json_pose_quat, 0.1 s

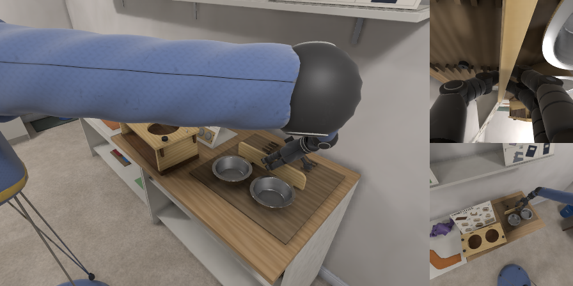R 819 -529 78, 13 66 -74, -98 19 -1, 4, tips 0 -13 176, 15 13 178, -15 14 178. Base. Camera 55 -794 685, 68 48 -56, 57 -82 0
{"arm": {"position": [0.819, -0.529, 0.078], "rotation": [0.280, -0.596, 0.718, 0.226], "gripper": 0.004, "thumb": [0.000, -0.013, 0.176], "index": [0.015, 0.013, 0.178], "middle": [-0.015, 0.014, 0.178]}, "base": [0.000, 0.000, 0.000]}

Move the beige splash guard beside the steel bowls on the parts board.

{"arm": {"position": [0.819, -0.529, 0.099], "gripper": 0.000, "thumb": [0.000, 0.010, 0.164], "index": [0.015, -0.006, 0.169], "middle": [-0.015, -0.005, 0.170]}}
